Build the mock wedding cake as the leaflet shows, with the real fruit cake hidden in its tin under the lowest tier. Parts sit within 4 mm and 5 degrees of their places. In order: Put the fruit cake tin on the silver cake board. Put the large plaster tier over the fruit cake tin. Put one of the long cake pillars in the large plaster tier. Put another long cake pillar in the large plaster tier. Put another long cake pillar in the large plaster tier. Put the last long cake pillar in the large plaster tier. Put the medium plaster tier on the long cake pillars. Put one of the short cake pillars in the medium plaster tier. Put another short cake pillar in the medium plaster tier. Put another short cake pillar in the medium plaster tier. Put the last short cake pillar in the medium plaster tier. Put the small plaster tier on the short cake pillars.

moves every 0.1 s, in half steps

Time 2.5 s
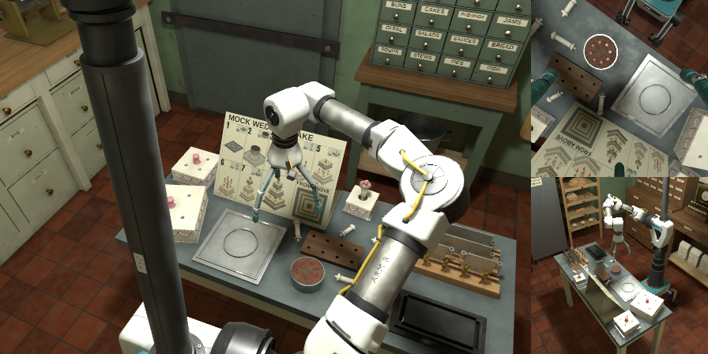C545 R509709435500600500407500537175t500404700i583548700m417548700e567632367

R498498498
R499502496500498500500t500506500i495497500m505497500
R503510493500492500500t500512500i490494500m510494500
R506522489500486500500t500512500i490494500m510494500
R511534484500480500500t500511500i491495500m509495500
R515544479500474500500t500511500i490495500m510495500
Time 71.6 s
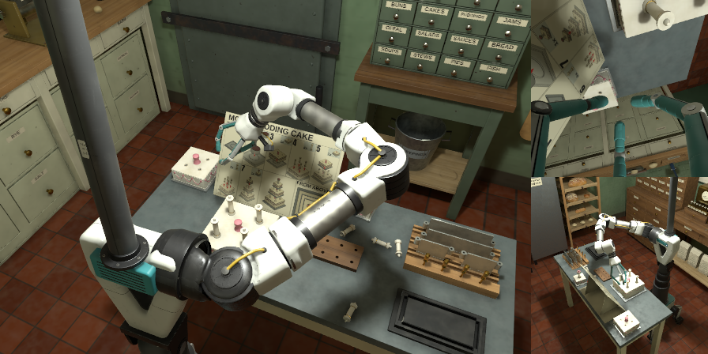C545 R464718495449584521416458466035t500476699i520512700m479512700e555655410

R401516614458552464500
R402528616462554464500
R402542616467554461500
R403560611471554460500
R406574605475552462500
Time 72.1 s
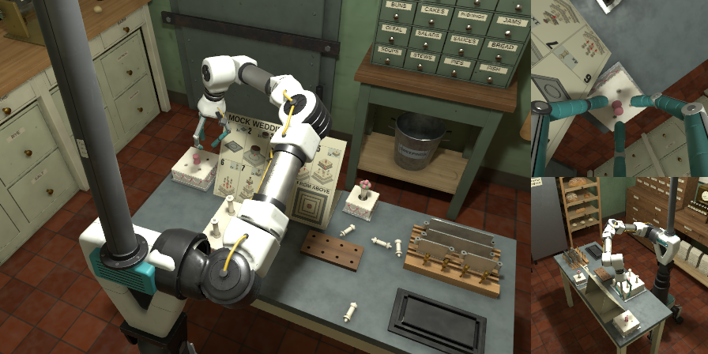C545 R446726518479597508403478510035t500476699i520512700m479512700e514645440

R418582591482546466500
R432582576487538470500
R448578555492528477500e344616540
R467570532496518487500e397606527
R482556513
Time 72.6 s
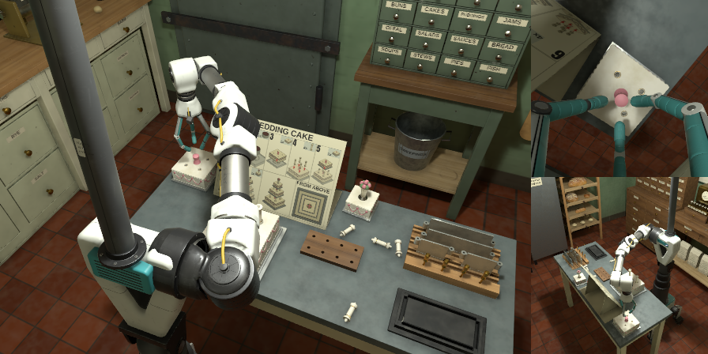C545 R434742533499600500407499535035t500476699i520512700m479512700e477664453

R496534503500504498500
hold
hold
hold
hold
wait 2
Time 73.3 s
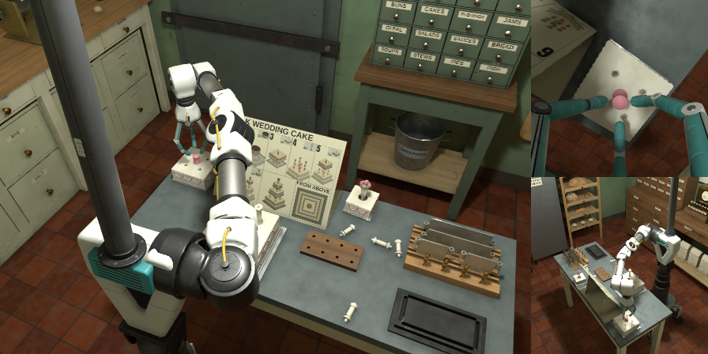C545 R434747534500600500407500537035t500476699i520512700m479512700e475668454

R501498496
hold
R501498496
hold
hold
R497516494
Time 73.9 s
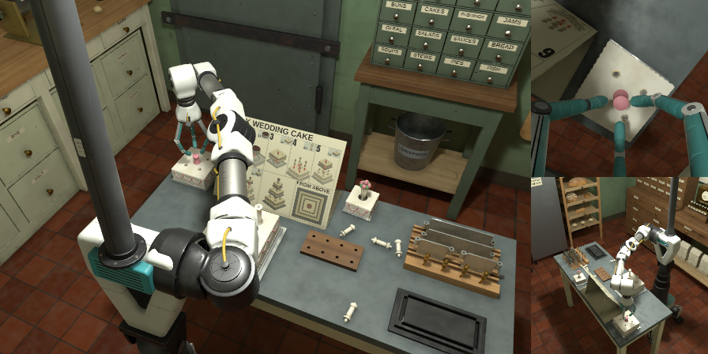C545 R434747534500600500407500537035t500476699i520512700m479512700e476668454

R495534495
R495548495
R497546496
R499532496
R499514496502500500500
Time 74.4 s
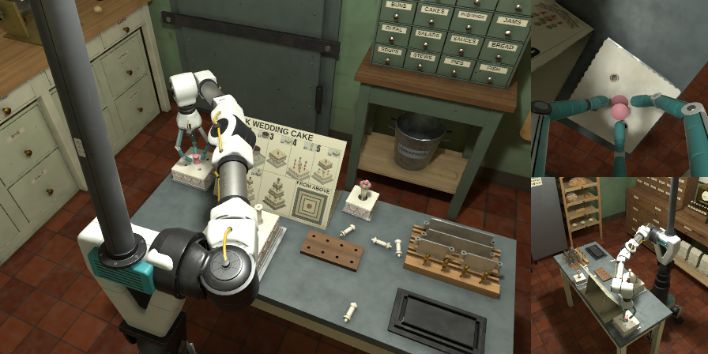C545 R434755533500600499407500537035t500476699i520512700m479512700e476672454

hold
hold
hold
hold
Rt500504500i496497500m504497500
hold
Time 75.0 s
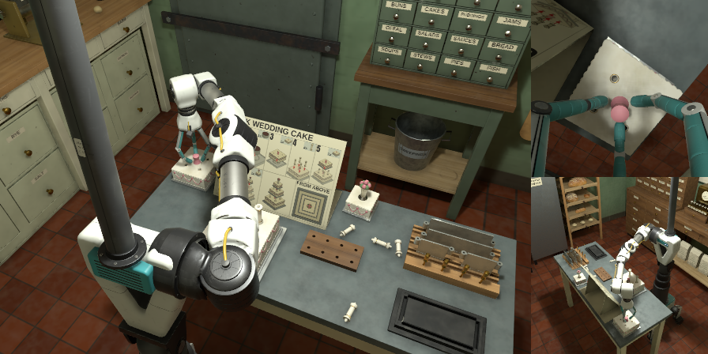C545 R434755533500600500407500537034t500476699i520512700m480512700e477671454

Rt500504500i496497500m504497500
Rt500504500i495497500m505497500
Rt500504500
Rt500504501i495497500m501500500
Rt500504500i500500499
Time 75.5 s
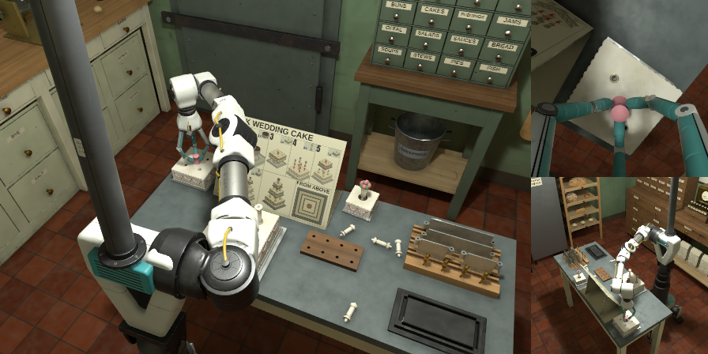C545 R434755533500600500407500537021t500483700i514508700m484509700e477671454

Rt500501500i497499499m503498499
Rt500504498i492496497m510494497
Rt500508497i486492495m515491495
Rt500507497i488493496m512493496
Ri489494496m511494496
Rt500506498
Ri489495496
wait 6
R497478496
R494458491
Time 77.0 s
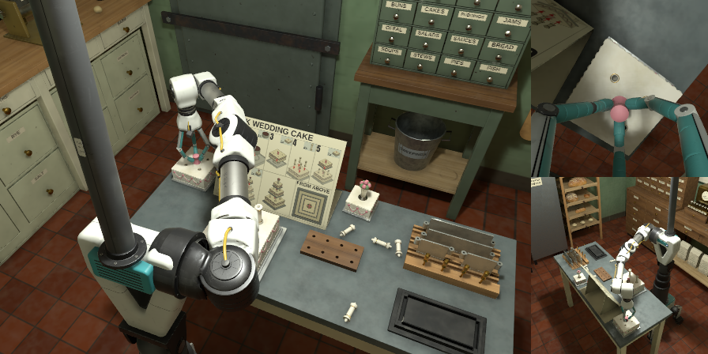C545 R434755533500600500407500537019t500484699i513508699m486508700e477671454

R488434474
R480418451
R467418422t500508498i488494496m512494496
R459422401t500509497i487493495m514494495
R461428387t500510497i485492495m516493494
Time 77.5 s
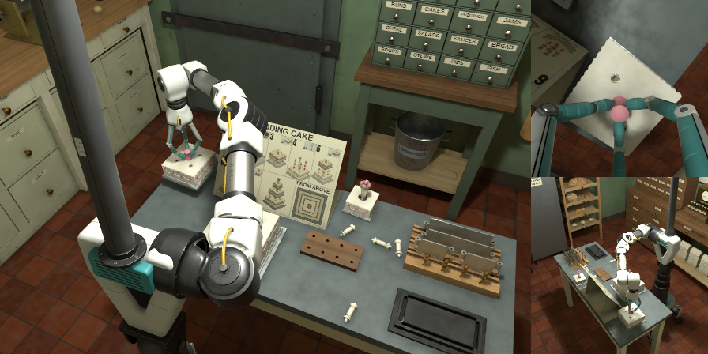C545 R428740521500600501407500537018t500485699i513508699m486508700e484657452

R470426383
R489422382m515492494
R507420385
R524418387
R534418389
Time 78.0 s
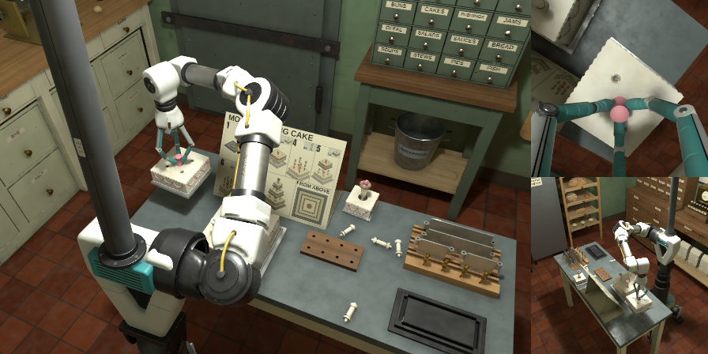C545 R428725498500600501407500537018t500485699i513508700m486508700e496639443

R542420388
R546426389
R552432386
R556438385i486491494e578450430
R562444386498498498500e583458425
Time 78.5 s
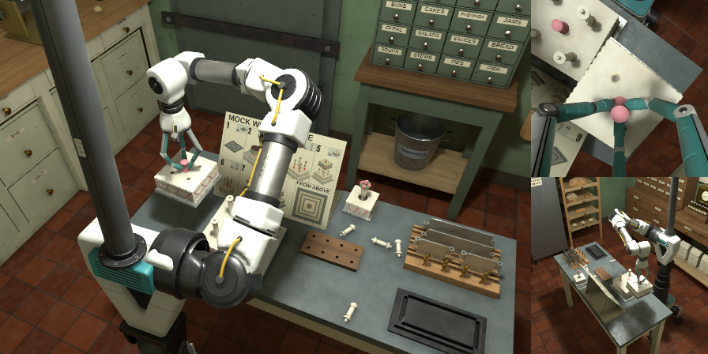C545 R438711475500600501407499537018t500485699i513507700m486507699e513626430

R569450391e582464421
R583460403
R597472415
R612482427
R617492436
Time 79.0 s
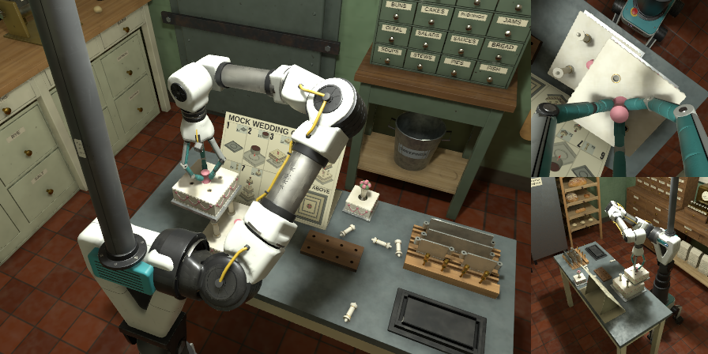C545 R458705457500600501407500536017t500485699i512507699m487508699e532622413

R613502447
R600514453
R569528466
R539534479
R513528492
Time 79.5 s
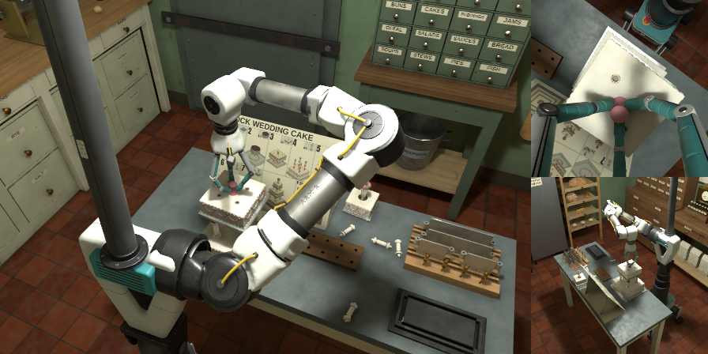C545 R474709449500600501407500536016t500485699i512507699m487507699e547628400

hold
hold
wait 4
R496496501
hold
R496498501
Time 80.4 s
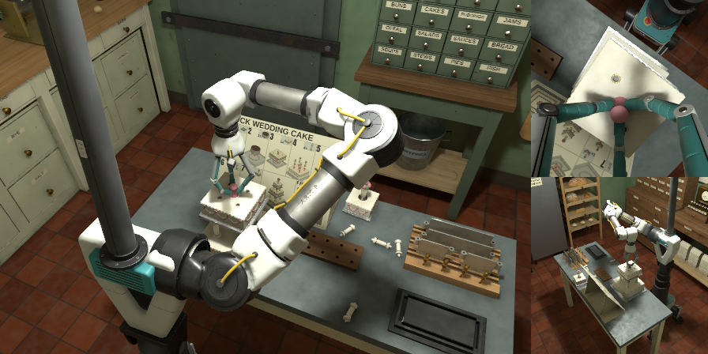C545 R474711449501600500407500536016t500485699i512507699m487507699e547629400

hold
hold
Ri487492495m513492495
hold
R498498498498498498500
R498500500497494492500
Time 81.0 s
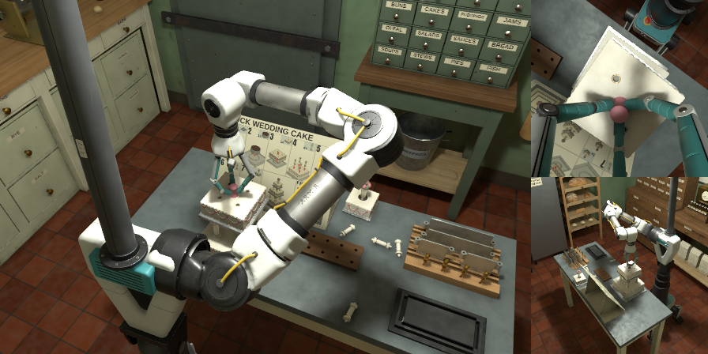C545 R474712449501600500407501536016t500485699i512506699m487507699e547629401

R498504500494492491500
R496508501
R496510499497496496500
R498512498
R498512498
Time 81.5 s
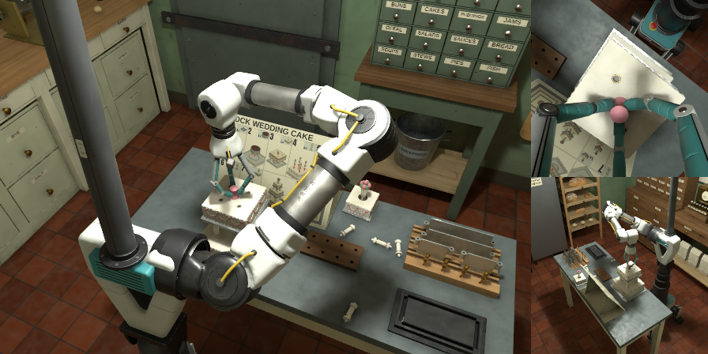C545 R475714449505600497406505532016t500485699i512506699m487507699e545628404

R498512498
R498512498
R498512498
R496510499
hold
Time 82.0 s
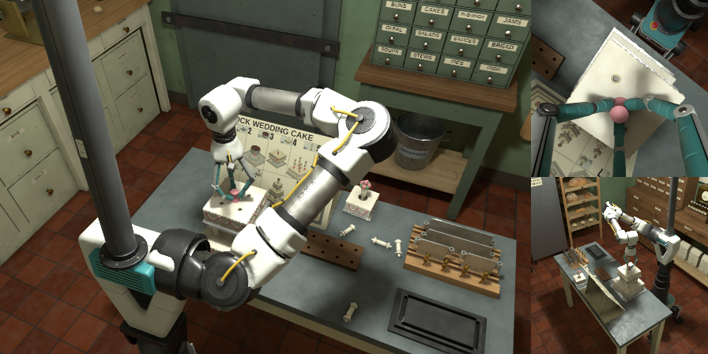C545 R475717449505600498405505532016t500485699i512506699m487507699e546630405

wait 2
R498498498t500508498i491495497m509494497
Rt500503499i496498499m504498499
Rt500499500i501500500m499500500
R498496498t500499500i501501500m499501500
R498494500t500498500i501501500m499501500
R498490500t500498500i502501500m498501500
R498480498t500495500i505503500m495503500e500492490
